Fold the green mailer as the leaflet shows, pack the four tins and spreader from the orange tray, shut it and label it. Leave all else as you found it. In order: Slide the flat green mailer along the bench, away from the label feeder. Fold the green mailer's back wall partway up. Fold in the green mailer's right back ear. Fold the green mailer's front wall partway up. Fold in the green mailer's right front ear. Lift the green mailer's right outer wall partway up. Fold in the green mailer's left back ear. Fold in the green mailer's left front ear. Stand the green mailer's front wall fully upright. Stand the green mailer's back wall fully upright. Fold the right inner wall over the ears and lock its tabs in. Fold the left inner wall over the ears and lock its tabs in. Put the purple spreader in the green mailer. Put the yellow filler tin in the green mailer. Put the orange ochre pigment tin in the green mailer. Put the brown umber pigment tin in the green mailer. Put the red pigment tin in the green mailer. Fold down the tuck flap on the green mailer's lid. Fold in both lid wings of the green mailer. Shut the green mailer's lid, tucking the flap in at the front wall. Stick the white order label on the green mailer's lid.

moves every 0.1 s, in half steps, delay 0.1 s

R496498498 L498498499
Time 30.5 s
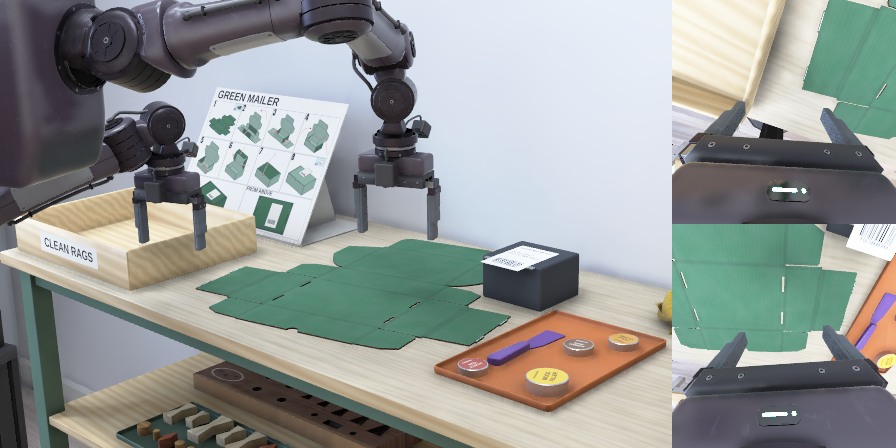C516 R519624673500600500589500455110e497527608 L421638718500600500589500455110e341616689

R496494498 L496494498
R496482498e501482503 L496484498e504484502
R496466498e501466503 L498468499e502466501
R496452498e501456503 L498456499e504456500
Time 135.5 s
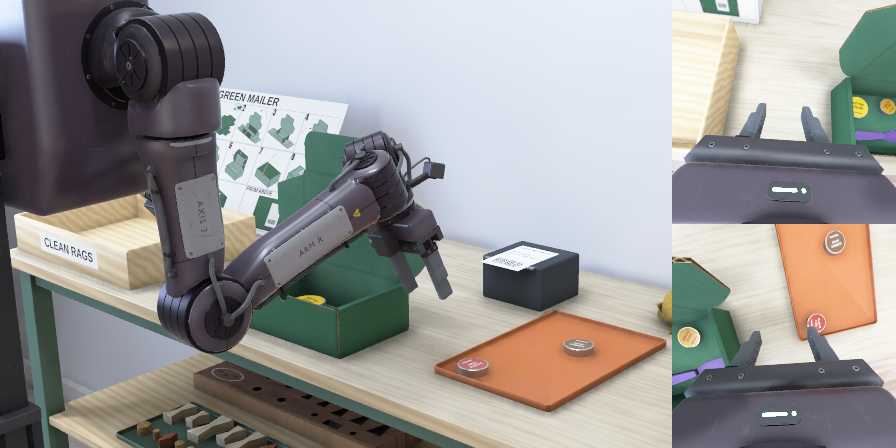C516 R531633629535593510558487420067e457613566 L439627706547574548572500430050e327597656

R620522494506512503500
R619520499508512506500
R617520500510512507500
R616520501511510509500
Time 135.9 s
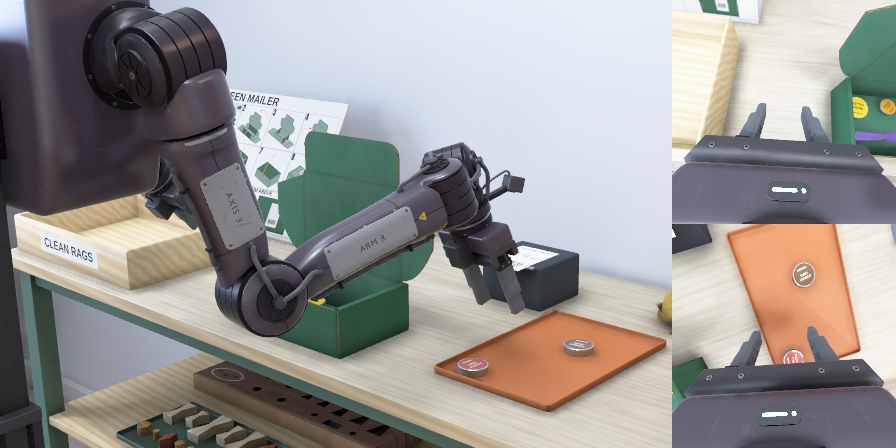C516 R557639627532594509551491414067e474609570 L439627706547574548572500430050e327597656

R610518501511510509500
R569510499507508504500
hold
hold
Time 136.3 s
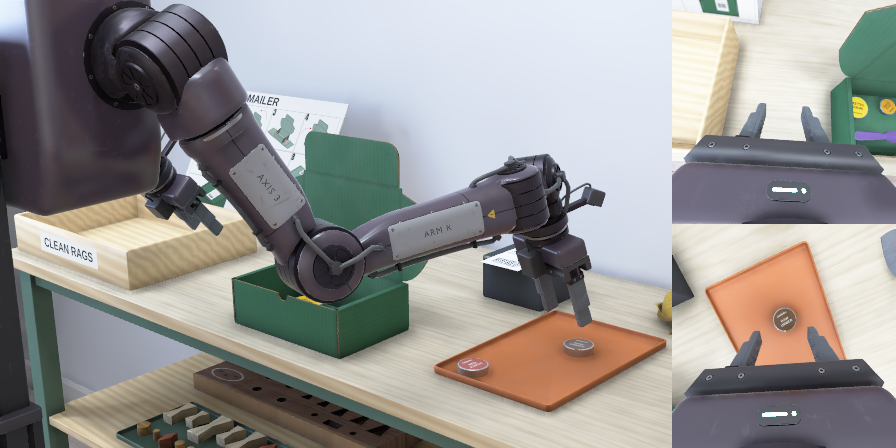C516 R579643627527595513545500411067e491601574 L440627706547574548572500430050e327597656

hold
hold
hold
R501500501
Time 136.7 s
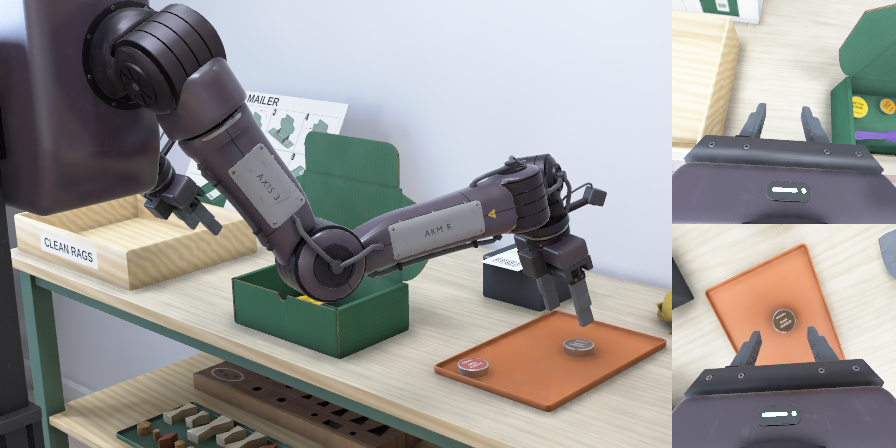C516 R578643627528595513545500410067e491601574 L439627706547574548572500430050e326597656

hold
hold
hold
R510530504500500500495
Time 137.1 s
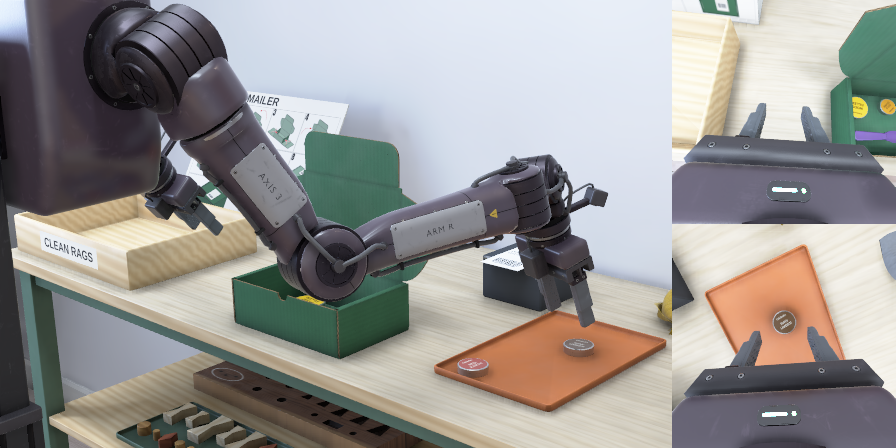C516 R579643628528595513545500410067e491601574 L439627706547574548572500430050e327597656

R520562509500500500489
R521560505
R514540503501500499487
R506522503
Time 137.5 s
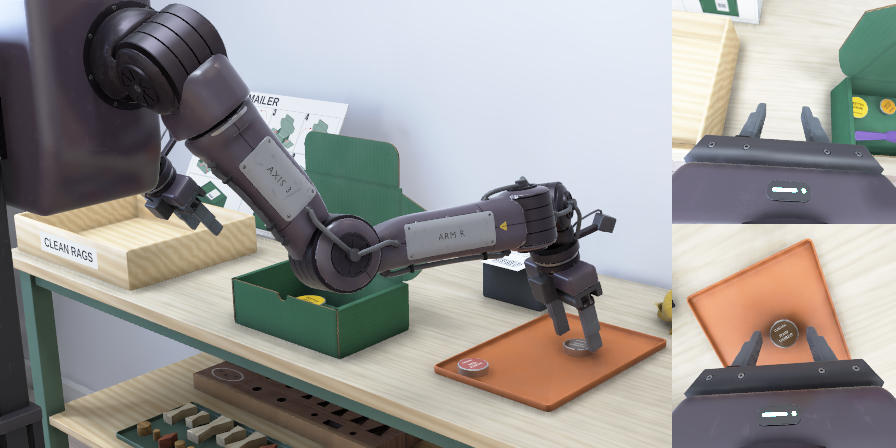C516 R583654629527595513545500410057e495599572 L439627706547574548572500430050e327597656

R500510500
R499504499
hold
hold
